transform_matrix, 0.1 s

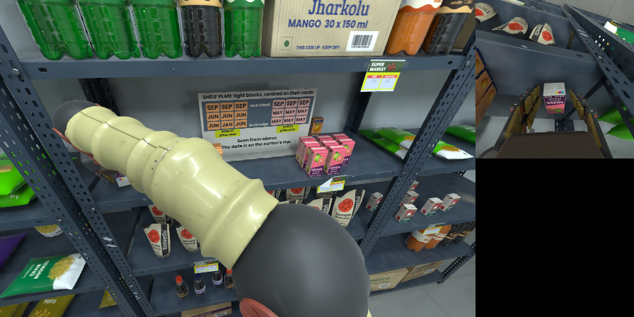R 592 441 32, 54 14 -83, -26 97 0, 66. Base. Head -10 32. Camera 64 180 397, 83 -15 -53, -17 -98 0
matrix: -0.801 -0.258 0.541 0.592 -0.215 0.966 0.142 0.441 -0.559 -0.002 -0.829 0.032; gripper: 0.066
base: 0.000 0.000 0.000
head: -0.174 0.559

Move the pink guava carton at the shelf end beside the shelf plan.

matrix: -0.799 -0.258 0.543 0.592 -0.216 0.966 0.141 0.441 -0.561 -0.005 -0.828 0.032; gripper: 0.028
head: -0.176 0.561
